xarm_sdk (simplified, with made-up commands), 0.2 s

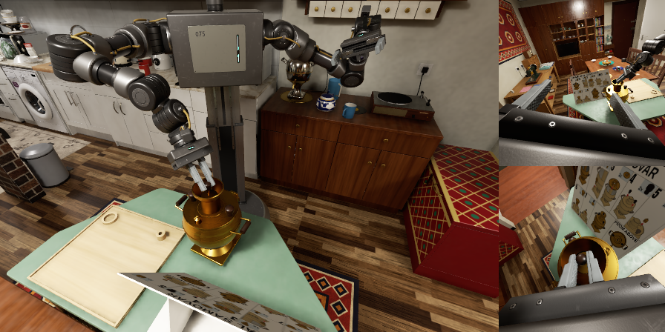R 650 -58 283, 52 39 -76, 59 -80 0, 18. L 444 398 556, 80 -58 -15, -59 -72 -37, 110. Base. Camera 1146 9 713, -79 8 -60, 11 99 -1
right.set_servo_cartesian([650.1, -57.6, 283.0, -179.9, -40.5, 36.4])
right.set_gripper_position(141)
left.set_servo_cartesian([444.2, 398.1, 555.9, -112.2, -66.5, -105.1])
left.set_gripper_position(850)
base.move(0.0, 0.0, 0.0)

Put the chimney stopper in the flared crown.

right.set_servo_cartesian([648.9, -57.7, 278.9, -180.1, -40.0, 36.5])
right.set_gripper_position(249)
left.set_servo_cartesian([444.9, 398.0, 555.9, -112.3, -66.5, -105.0])
